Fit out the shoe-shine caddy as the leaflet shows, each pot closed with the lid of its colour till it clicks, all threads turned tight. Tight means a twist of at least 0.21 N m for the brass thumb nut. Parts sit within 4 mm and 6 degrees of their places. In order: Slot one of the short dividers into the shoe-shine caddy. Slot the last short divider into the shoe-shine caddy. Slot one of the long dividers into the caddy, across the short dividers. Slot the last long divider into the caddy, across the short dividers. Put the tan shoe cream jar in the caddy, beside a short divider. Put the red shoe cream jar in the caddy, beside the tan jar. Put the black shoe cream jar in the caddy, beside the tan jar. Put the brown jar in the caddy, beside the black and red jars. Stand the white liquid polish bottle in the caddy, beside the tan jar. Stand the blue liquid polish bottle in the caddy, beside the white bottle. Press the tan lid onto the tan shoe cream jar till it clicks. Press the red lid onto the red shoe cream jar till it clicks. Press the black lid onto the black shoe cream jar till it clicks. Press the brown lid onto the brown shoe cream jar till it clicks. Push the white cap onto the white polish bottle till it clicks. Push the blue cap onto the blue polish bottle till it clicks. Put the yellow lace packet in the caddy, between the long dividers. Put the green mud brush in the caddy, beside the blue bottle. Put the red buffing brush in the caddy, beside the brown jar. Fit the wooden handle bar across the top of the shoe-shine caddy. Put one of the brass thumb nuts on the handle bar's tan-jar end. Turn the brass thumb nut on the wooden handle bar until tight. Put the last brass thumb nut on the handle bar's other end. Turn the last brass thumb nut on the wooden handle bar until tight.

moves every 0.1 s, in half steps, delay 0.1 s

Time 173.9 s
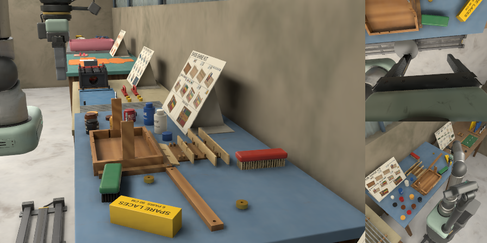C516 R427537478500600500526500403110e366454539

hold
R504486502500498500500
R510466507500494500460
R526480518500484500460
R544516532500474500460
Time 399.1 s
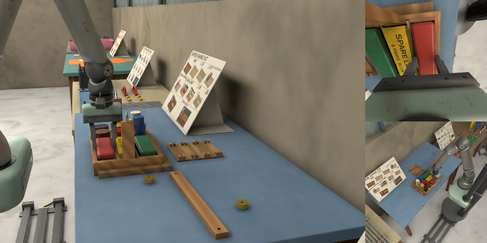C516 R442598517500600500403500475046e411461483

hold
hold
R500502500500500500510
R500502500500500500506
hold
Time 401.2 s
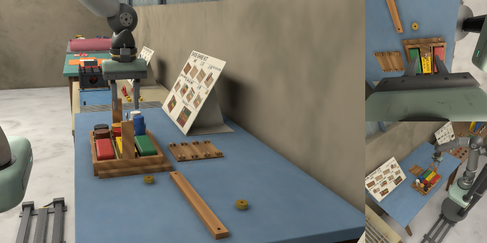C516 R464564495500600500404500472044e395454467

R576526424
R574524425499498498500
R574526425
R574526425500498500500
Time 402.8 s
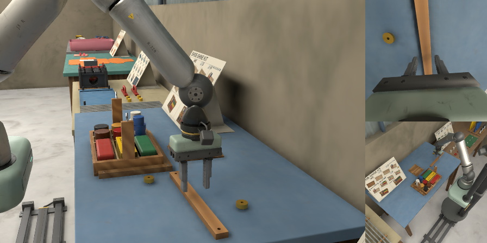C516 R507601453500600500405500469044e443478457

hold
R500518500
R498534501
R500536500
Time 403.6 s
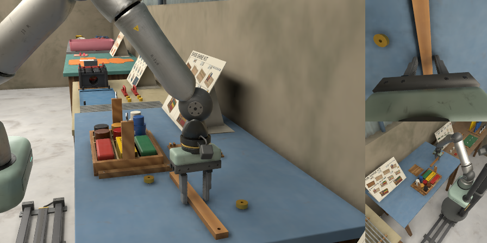C516 R507609453500600500405500469044e447482457

hold
hold
hold
R500498500500498500460
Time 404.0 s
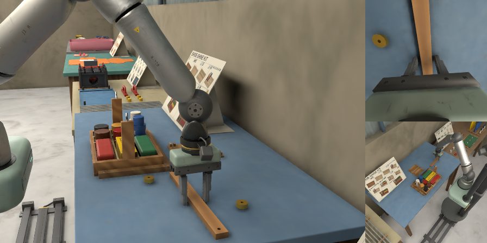C516 R507609453500600500405500469044e447483457

R500500500500498500460
R500500500500500500470
R500500500
R500484500
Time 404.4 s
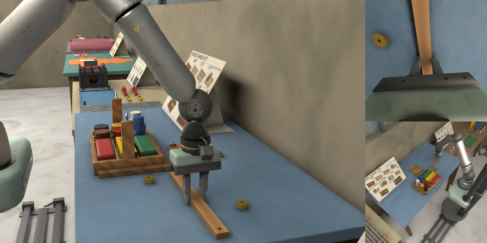C516 R507609453500600500405500468027e447482457

R498456501
R495428506
R489408518
R477406537
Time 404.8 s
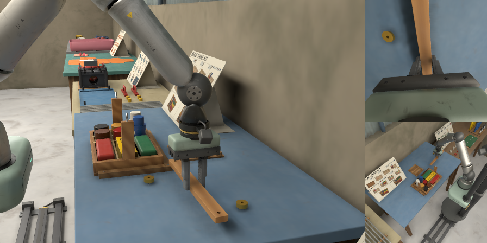C516 R506597454500600500405500469027e442478458

R462420556501502502500
R451438571
R446454582500502500500
R444464586e445470523
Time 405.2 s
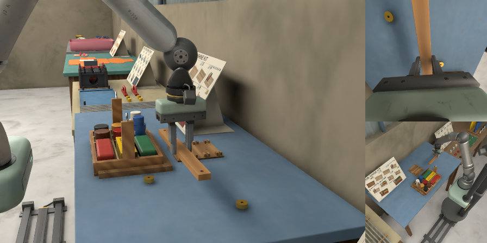C516 R497581467500600500405500470027e428467463

R443466587
R441466586501502502500
R441466588
R443466587500502500500
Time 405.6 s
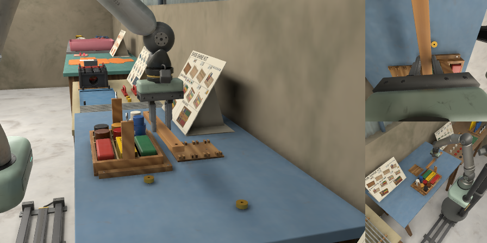C516 R484573486500600500404500471027e416460468

R441466586
R441468586501502502500
R443466587
R443466587500502500500
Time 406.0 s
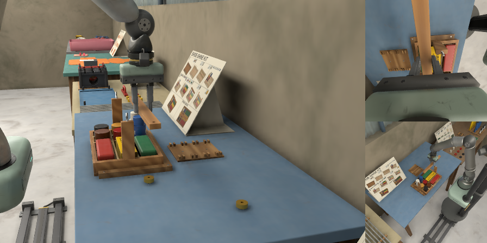C516 R471566506500600500404500472027e405457472

R443466587
R444468586501502502500
R445470583
R454482566500502500500
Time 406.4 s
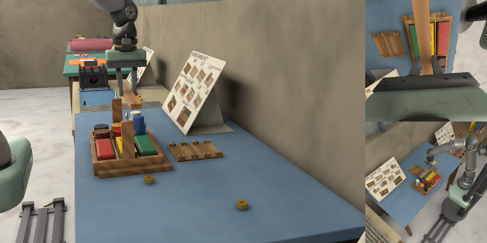C516 R458559525500600500403500474027e398455474

R474504542
R489518518
R496518505
R498510501
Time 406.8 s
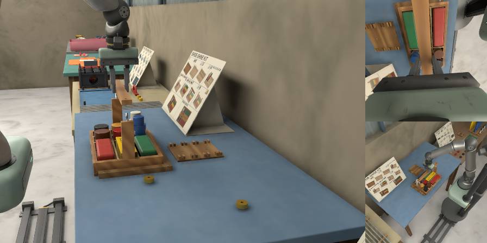C516 R453560533500600500403500475027e398456477

hold
hold
hold
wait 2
R502514499
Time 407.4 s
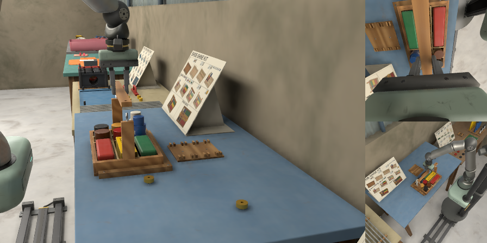C516 R453560533500600500403500475027e398456477

R502528499
R500526500
R498518501
R500512500
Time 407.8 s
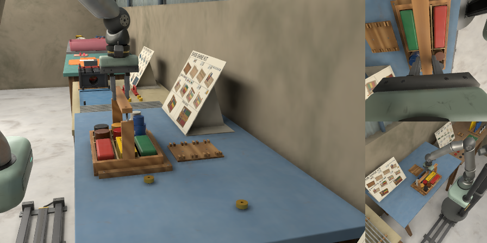C516 R453565533500600500403500474027e400456478

R500508500
hold
R500500500
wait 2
R500514500
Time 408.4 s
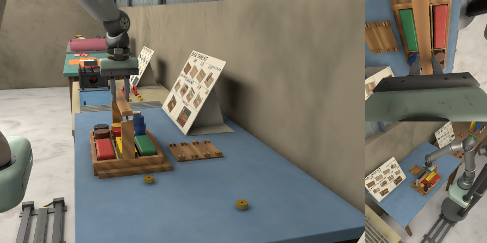C516 R453567533500600500403500474027e401457479

R500526500
R500524500
R500514500
hold
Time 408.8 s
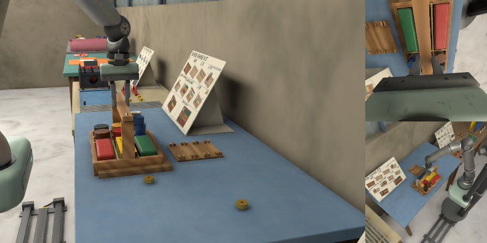C516 R453571533500600500403500475027e403458480

hold
R500502500500500500513
hold
hold
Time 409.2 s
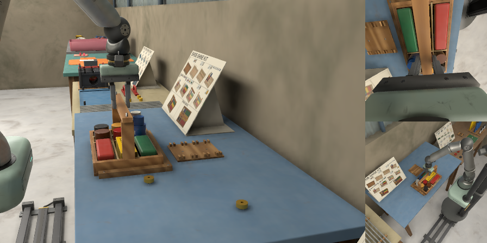C516 R453572533500600500403500475040e403458481

hold
R500494500
R500472500500498500500
R502448496500496500504
R507444485500484500500
